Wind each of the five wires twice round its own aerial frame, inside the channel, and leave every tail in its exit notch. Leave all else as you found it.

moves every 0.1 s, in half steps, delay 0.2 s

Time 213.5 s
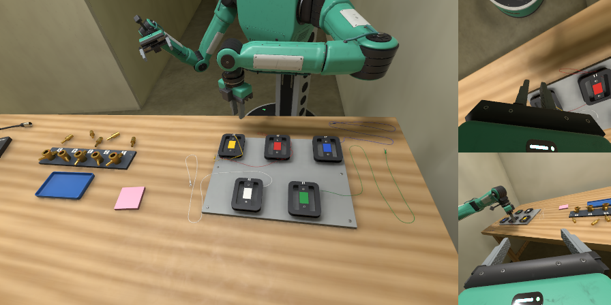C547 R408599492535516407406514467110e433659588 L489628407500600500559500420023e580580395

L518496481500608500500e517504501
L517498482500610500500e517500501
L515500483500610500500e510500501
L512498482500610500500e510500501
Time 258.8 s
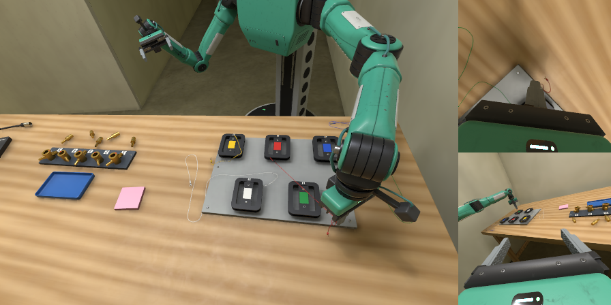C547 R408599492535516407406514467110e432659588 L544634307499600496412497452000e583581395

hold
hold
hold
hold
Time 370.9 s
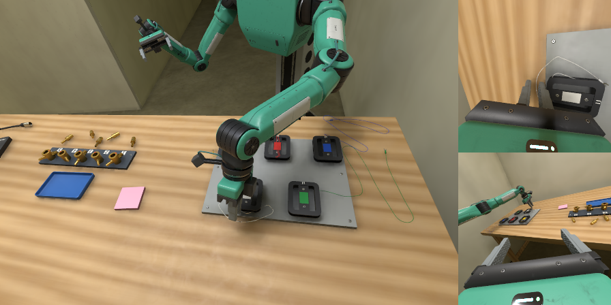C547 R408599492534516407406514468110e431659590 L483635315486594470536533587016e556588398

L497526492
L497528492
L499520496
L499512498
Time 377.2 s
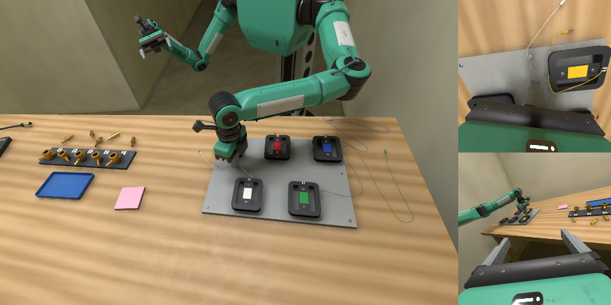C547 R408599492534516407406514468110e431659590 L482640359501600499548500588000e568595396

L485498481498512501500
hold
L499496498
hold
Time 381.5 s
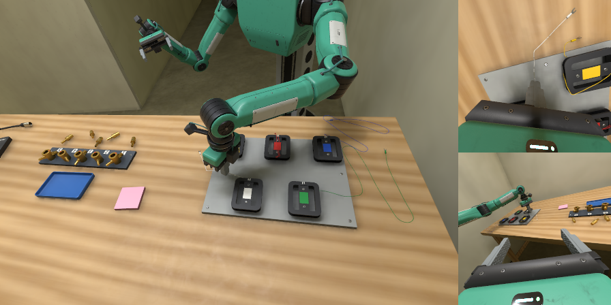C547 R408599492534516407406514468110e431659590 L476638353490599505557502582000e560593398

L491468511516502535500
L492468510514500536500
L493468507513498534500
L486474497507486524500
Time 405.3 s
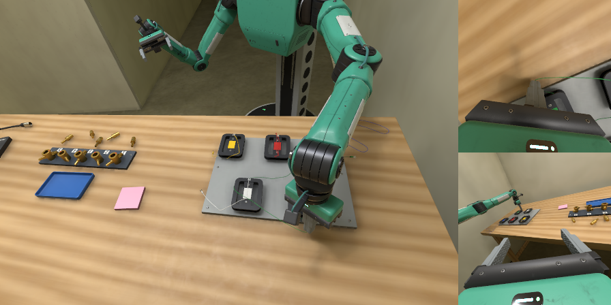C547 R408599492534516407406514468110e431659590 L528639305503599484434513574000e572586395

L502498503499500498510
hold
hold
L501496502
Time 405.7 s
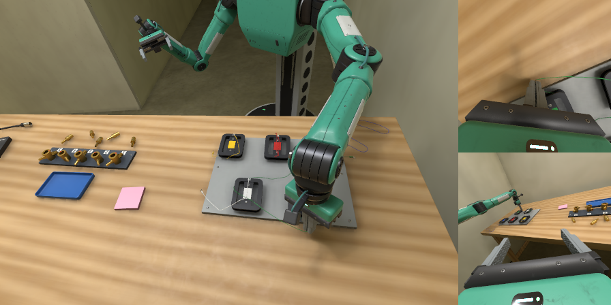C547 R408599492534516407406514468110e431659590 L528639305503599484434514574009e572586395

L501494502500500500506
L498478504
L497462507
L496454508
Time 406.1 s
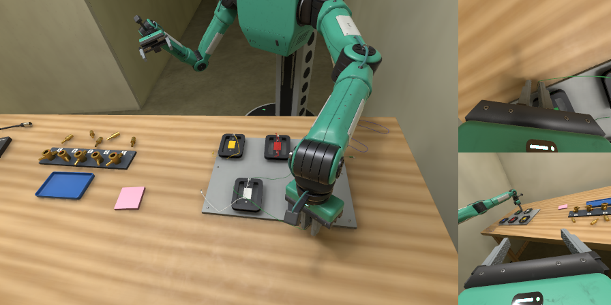C547 R408599492534516407406514468110e431659590 L528638305503599484434514574016e572586395

L488456511500506500500
L456466524497540499500
L426478540495576496500
L412484549493590493500
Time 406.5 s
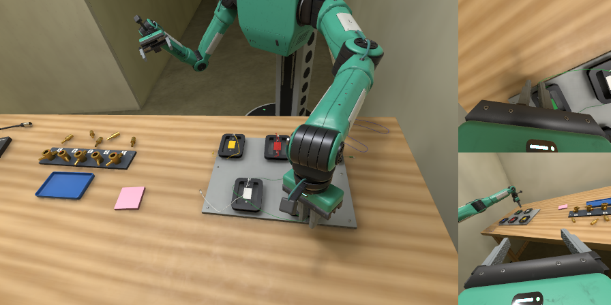C547 R408599492534516407406514468110e431659590 L525629307502599484439514578016e571582395

L411486550492594491500
L422490545489598491500
L439496538487596492500
L465498526490576492500
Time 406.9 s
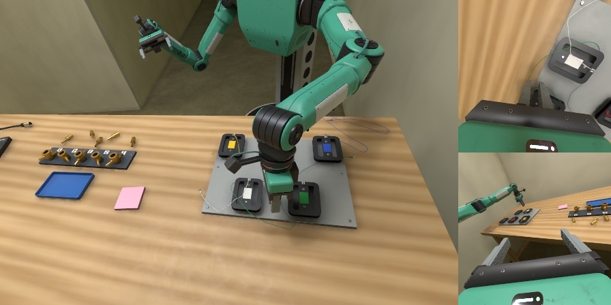C547 R408599492534516407406514468110e431659590 L505626316495598479504521598016e572582395

L486498512492550496500
L497498507496524498500
hold
hold
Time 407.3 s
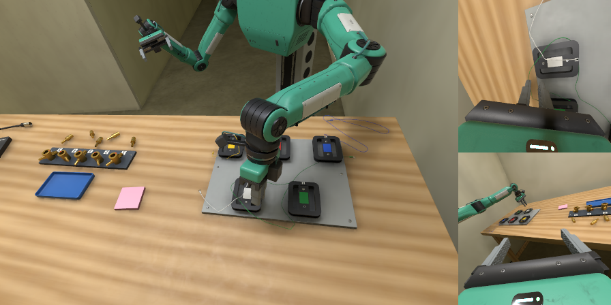C547 R408599492534516407406514468110e431659590 L499626320489597476551526582016e573583395

hold
hold
hold
L502498499499542491500
L503498498498582479500
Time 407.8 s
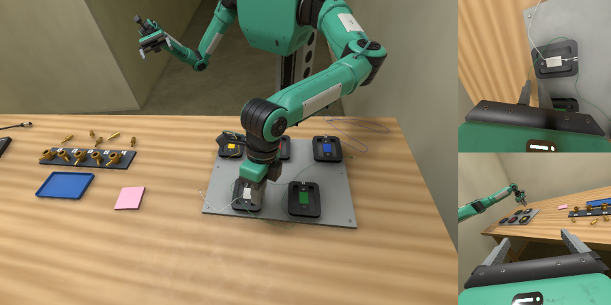C547 R408599492534516407406514468110e431659590 L498626321489597477552526581016e574583395

L506498494496596476500
L509498492497598478500
L512500489498598479500
L513500487498600479500
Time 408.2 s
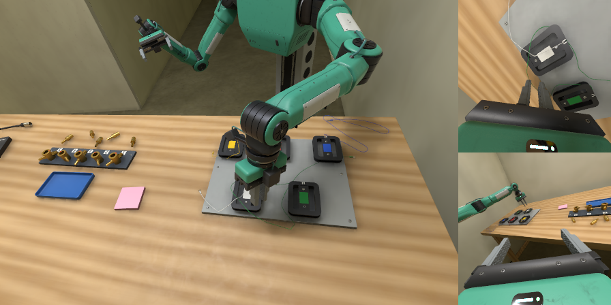C547 R408599492534516407406514468110e431659590 L499627319490598481587518546016e570582395

L513502487498600482500
L514504486496598483500
L516506484493598486500
L513508487489598488500
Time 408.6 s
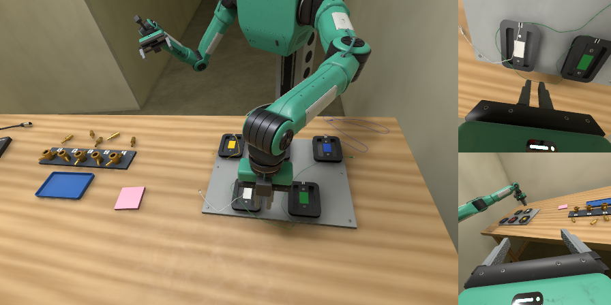C547 R408599492534516407406514468110e431659590 L501627316493599487596504473016e563580396

L514512488488600489500
L514514488488600486500
L509516492488598486500
L505518497488594486500
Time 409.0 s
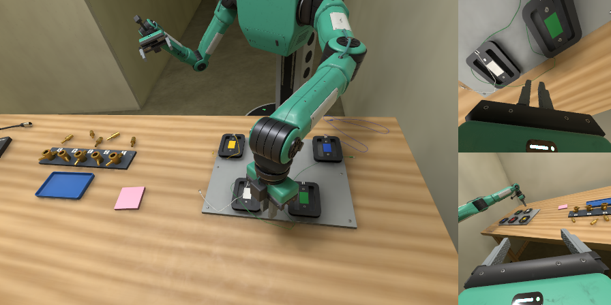C547 R408599492534516407406514468110e431659590 L505630313493599486551492414016e562581397

L504514499491570489500
L503510501491544494500
L501512502494520499500
L500518500
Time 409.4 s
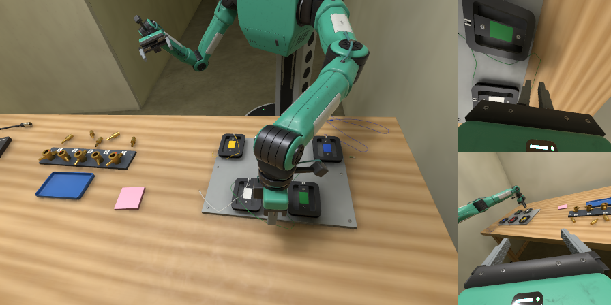C547 R408599492534516407406514468110e431659590 L506634311493598483487482403016e564583396

L499520498500500500500
L499520498
L500516500500500500500
L500510500500500500484
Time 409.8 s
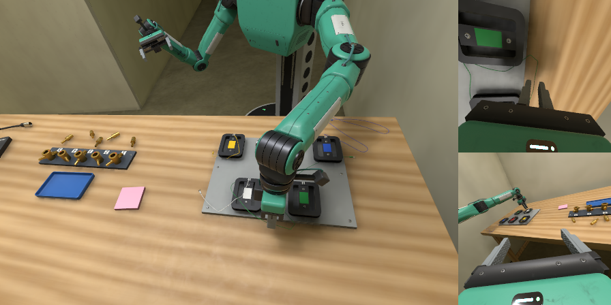C547 R408599492534516407406514468110e431659590 L506638310492598481478480405016e565585396

hold
hold
hold
hold
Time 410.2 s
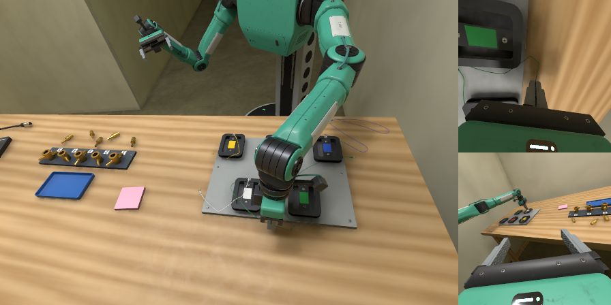C547 R408599492534516407406514468110e431659590 L505641309492598482478480405000e563586397

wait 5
L502498506
hold
hold
hold
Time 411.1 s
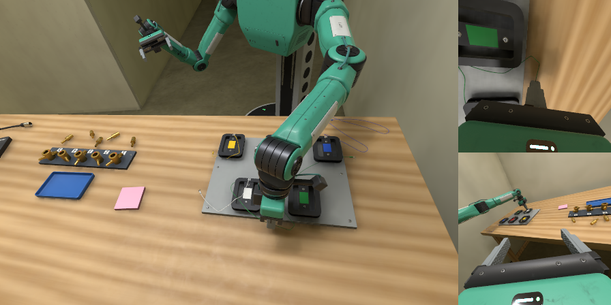C547 R408599492534516407406514468110e431659590 L505641310492598482478480405000e563586396

L494494484492494506500
L486492468482488512500
L483494463478486514500
L483494463478486514500
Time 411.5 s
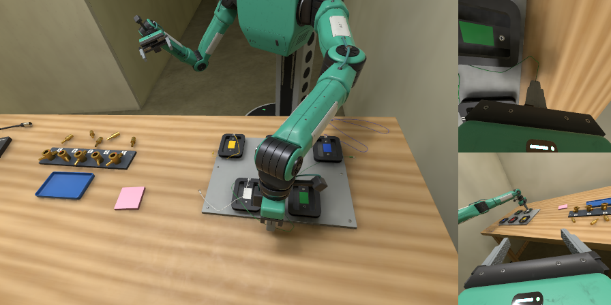C547 R408599492534516407406514468110e431659590 L504640307490597477481475405000e563586396

L482492462478486514500
L482492466478488514500
L487494473482490512500
L492496481487494509500
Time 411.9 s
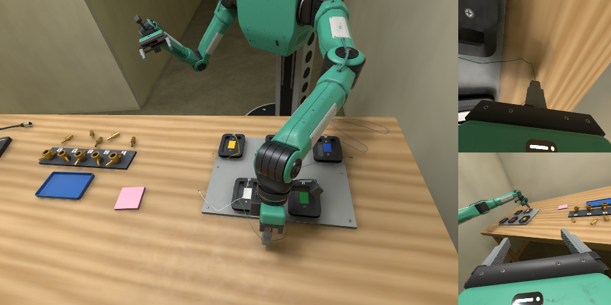C547 R408599492534516407406514468110e431659590 L500640298483590460495459409000e563587397

L496496493
L500496500498498501500
hold
hold
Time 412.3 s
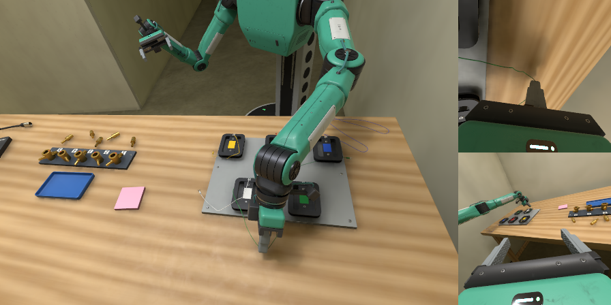C547 R408599492534516407406514468110e431659590 L499639294480586453500452412000e563588397

hold
hold
L499498498497500502500
L497498495492500503500
L496498493492500503500
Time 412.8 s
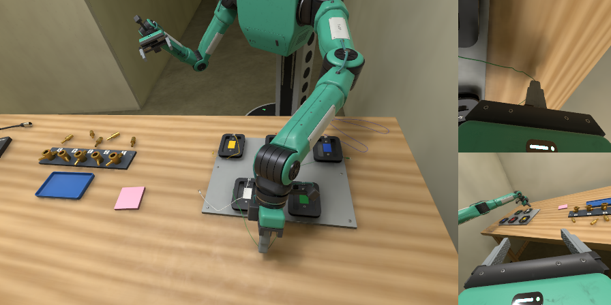C547 R408599492534516407406514468110e431659590 L499639294481586453501452412000e563588397

L494496492492500503500
L493496490491500504500
L502498503500500500500
hold
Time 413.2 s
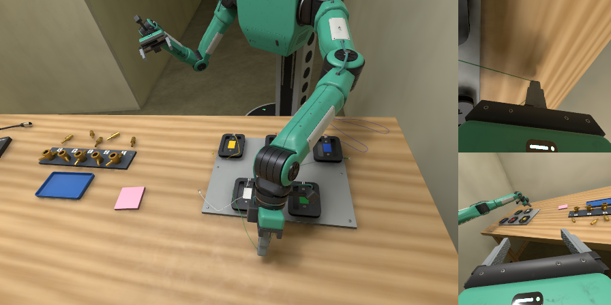C547 R408599492534516407406514468110e431659590 L498639293479583449502448415000e563589397

L499500503
hold
hold
L501496502498500501500
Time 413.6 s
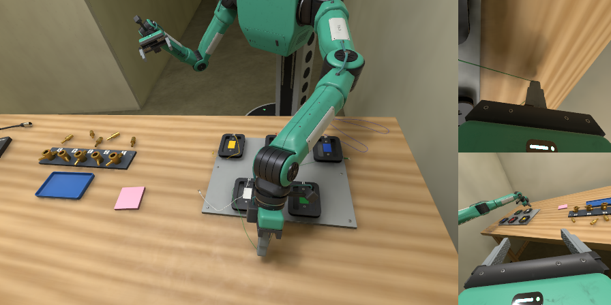C547 R407599492534516407406514468110e431659590 L498640293480584449502448414000e563589397

L508496494496498505500
L535494477495488511500
L561492462496476515500
L570494465501470516500
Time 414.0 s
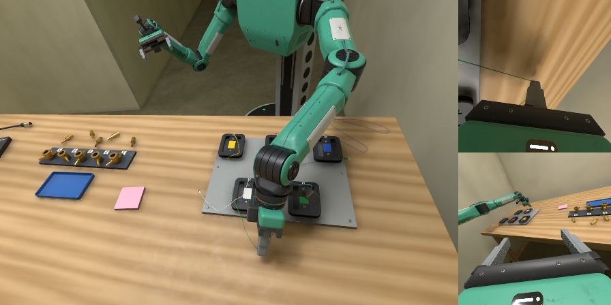C547 R408599492534516407406514468110e431659590 L498639292479583448503447415000e565589396

L569498471506468516500
L565502478510468515500
L560500486512468514500
L559500492512468514500
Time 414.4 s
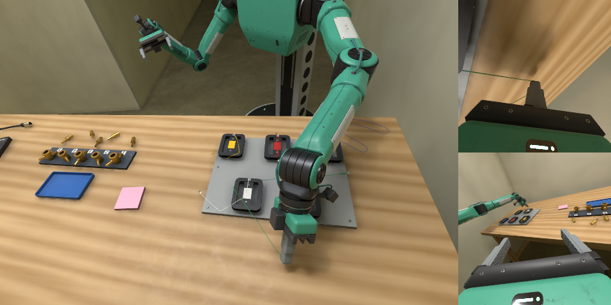C547 R408599493534515407406514468110e431659590 L512638287482582445526451417000e572589396

R503498501 L560500496513468513500
L559500502516468509500
L558500507517468508500
L555500511517468508500
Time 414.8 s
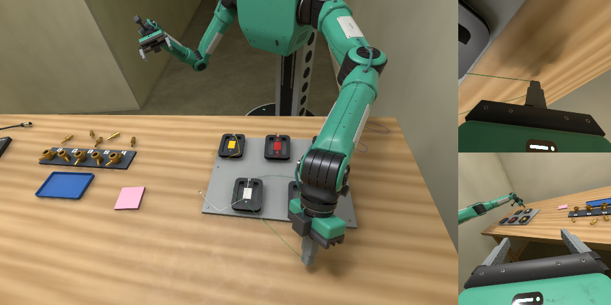C547 R408599493534515407406514468110e431659590 L524639287485586451550464421000e577589395

L553500515517468508500
L551500519519468507500
L548502521519470504500
L539502519517474503500
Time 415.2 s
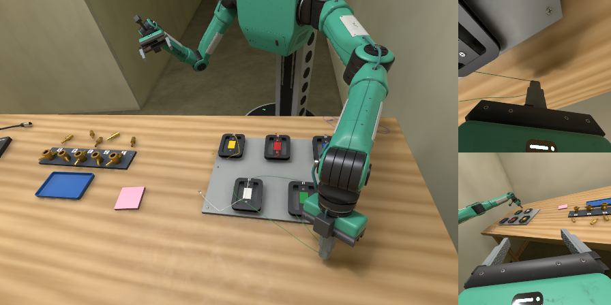C547 R408599493534515407406514468110e431659590 L534639290490592461570479431000e581588395

L532500515511482502500
L522498507504490499500
hold
hold
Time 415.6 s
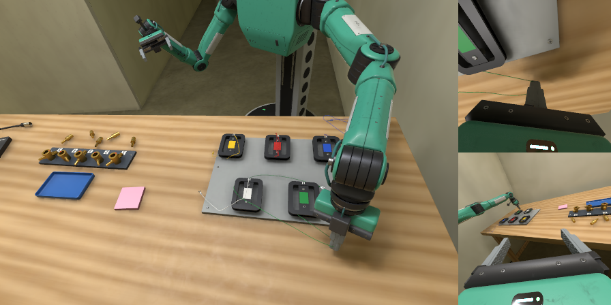C547 R408599493534516407406514468110e431659590 L540639295492596472582490443000e584587395

hold
L524502508507486500500
L535502520516472502500
L538502525517466501500
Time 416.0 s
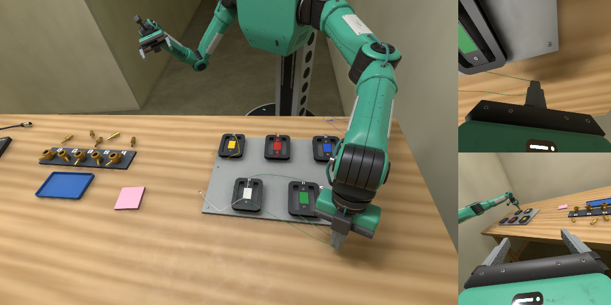C547 R408599493534516407406514468110e431659590 L540639295493596472583490444000e584587395

R503498501 L535502527517466501500
L534502530519466499500
L531502532518466498500
L528500532518466498500
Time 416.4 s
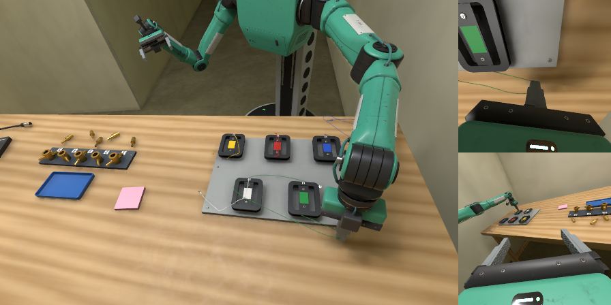C547 R408599493534515407406514468110e431659590 L545640301495598483593499464000e586586395

L527502533518466498500
L523502530512464497500
L522500529505462497500
L521500527502462499500
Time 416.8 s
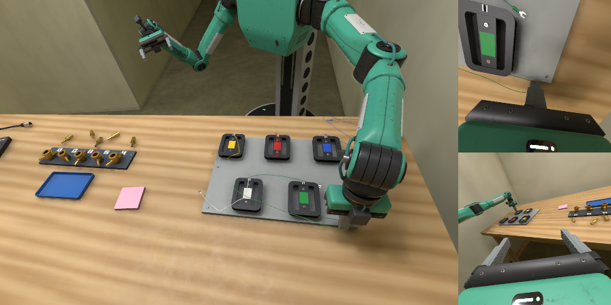C547 R408599492534516407406514468110e431659590 L548640308497600496599503488000e587587395

L517500525502462499500
L515500526502462496500
L513500527501462497500
L511500527502462499500
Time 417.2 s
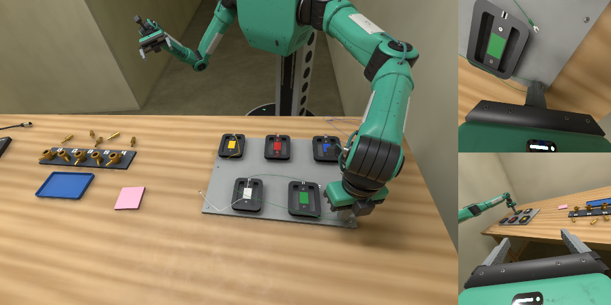C547 R408599492534516407406514468110e431659590 L549640313497600498599503516000e596587396

L509498525502460499500
L508498526502460499500
L505500526502462499500
L503500527503462498500
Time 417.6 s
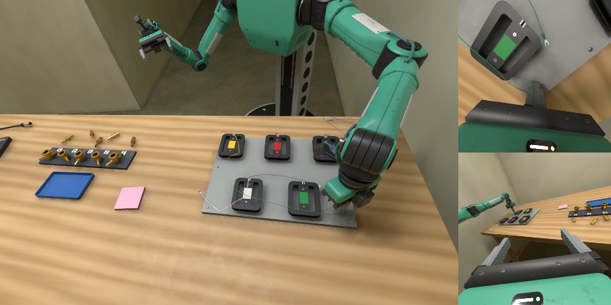C547 R408599492534516407406514468110e431659590 L549641318498600497590503544000e602588397

R501498502 L502500525503464498500
L503500522503468498500
L503498519503476498500
L506498513503486498500
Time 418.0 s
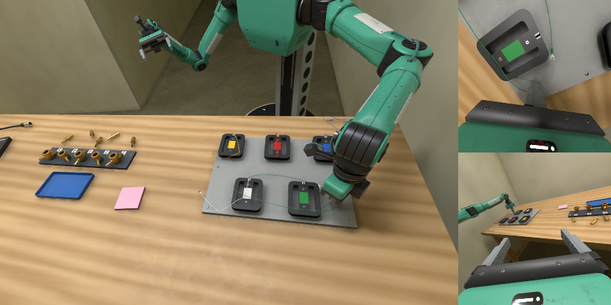C547 R408599492534516407406514468110e431659590 L548641322498600497574504568000e605589398

hold
L508498509501500497500
hold
hold
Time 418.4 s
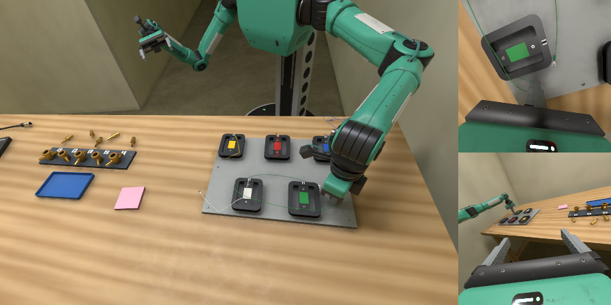C547 R408599492534516407406514468110e431659590 L547641323497600498565503576000e606589398

L508502502
L508504497503500498510
L504502499
hold
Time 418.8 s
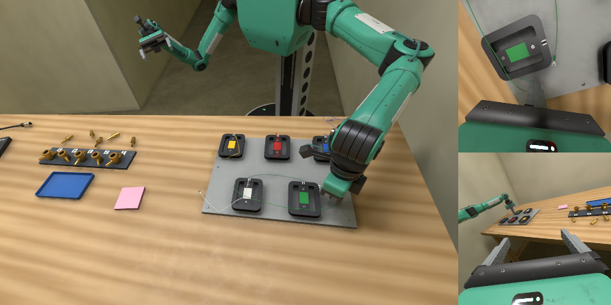C547 R408599492534516407406514468110e431659590 L547641323498600497565504576000e606589398

hold
R499498503 L501496502
L502490499
L502484499
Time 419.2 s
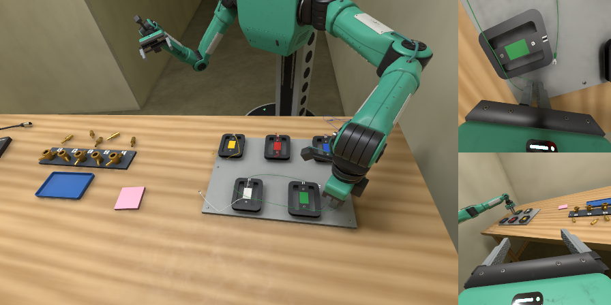C547 R408599492534516407406514468110e431659590 L548642323498600498565502576010e605589398

L501482497
L502478496499500498506
L501454497
L500434500
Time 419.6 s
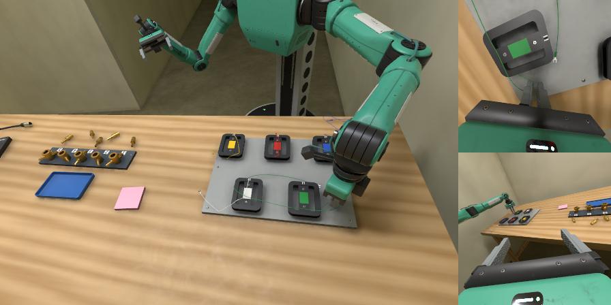C547 R408599492534516407406514468110e431659590 L548639322498600499565502576010e604588398

L501452502
L501482502
hold
hold
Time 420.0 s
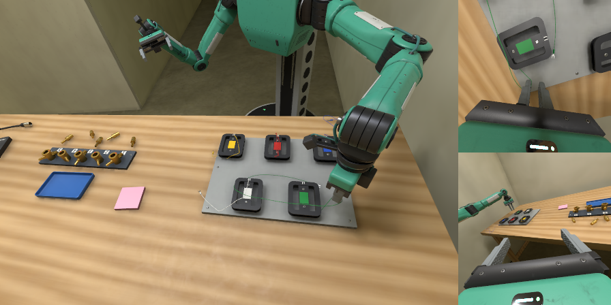C547 R408599492534516407406514468110e431659590 L548630321499600498565502576016e602585397

hold
hold
L504516502
L507534503
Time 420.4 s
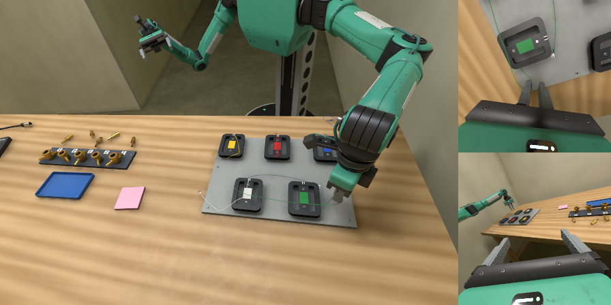C547 R408599492534516407406514468110e431659590 L548630321499600498565502576016e602585397

L503542501
L498540497
L494530494500504500500
L490516492500508500500
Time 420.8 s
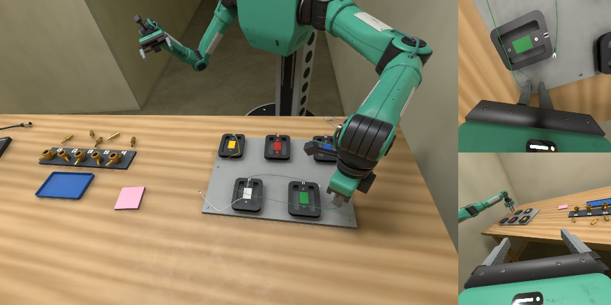C547 R408599492534516407406514468110e431659590 L549636321499600498565502576016e603587397

L488506489500514500500
L487500487498520501500
L485496488498522501500
L484492491499520498500
